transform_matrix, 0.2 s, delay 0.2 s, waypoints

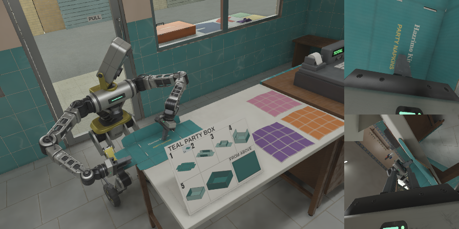R 516 -186 892, 12 99 -6, -43 -1 -91, 29. L 468 73 857, -4 -34 -94, -99 14 0, 0. Base. Camera 1429 -540 1732, -69 49 -54, 63 77 -10
right matrix: 0.897 -0.425 0.122 0.516 -0.137 -0.006 0.991 -0.186 -0.420 -0.905 -0.064 0.892; gripper: 0.029
left matrix: -0.135 -0.990 -0.045 0.468 -0.929 0.142 -0.343 0.073 0.346 -0.005 -0.938 0.857; gripper: 0.000
base: 0.000 0.000 0.000

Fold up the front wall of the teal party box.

right matrix: 0.980 -0.186 0.075 0.556 -0.077 -0.004 0.997 -0.192 -0.185 -0.983 -0.018 0.882; gripper: 0.027
left matrix: -0.134 -0.990 -0.049 0.468 -0.928 0.142 -0.343 0.073 0.346 0.000 -0.938 0.852
